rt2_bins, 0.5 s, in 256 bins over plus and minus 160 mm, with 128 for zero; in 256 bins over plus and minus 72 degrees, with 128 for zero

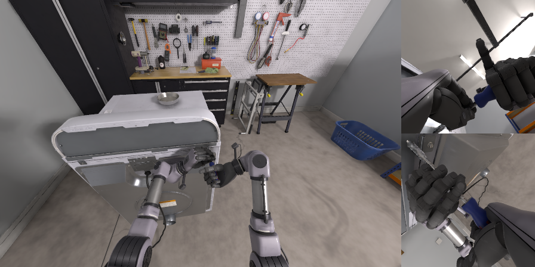R 545 0 915, -25 95 21, 8 23 -97, 6, tips 12 17 124, 21 39 64, 5 37 65, -11 35 61, -27 37 54. L 638 -57 903, 18 -98 -3, -1 3 -100, 0, tips 13 -41 123, 20 -46 124, 5 -46 123, -11 -47 121, -29 -53 108. Base. Head 0 40. Camera 243 -1 1385, 76 0 -64, 0 -100 0

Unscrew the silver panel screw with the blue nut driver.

0 128 128 128 128 128 128 198 128 128 128 128 128 128 128 129 129 128 128 126 129 126 128 128 128 128 128 128 128 255 129 128 127 128 128 128 128 128 128 128 128 128 128 128 128 128 128 128 128 128
